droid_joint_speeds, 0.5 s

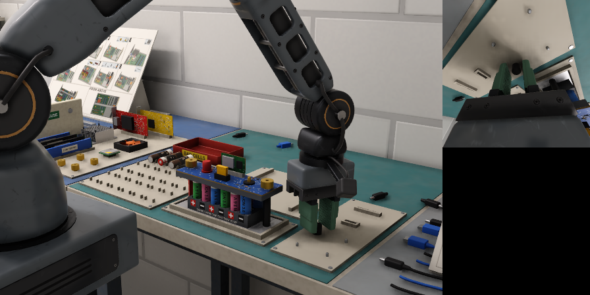R joints 30 46 100 0 35 92, 465 -233 828, -1 0 -100, -85 53 1, 24. Torso joints 515. Base. Camera -319 -603 1213, 78 56 -29, 58 -81 -1

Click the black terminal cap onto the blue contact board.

[0.00, 0.02, -0.01, 0.00, -0.01, 0.00, 0.99, 0.000, 0.000, 0.000, 0.000]
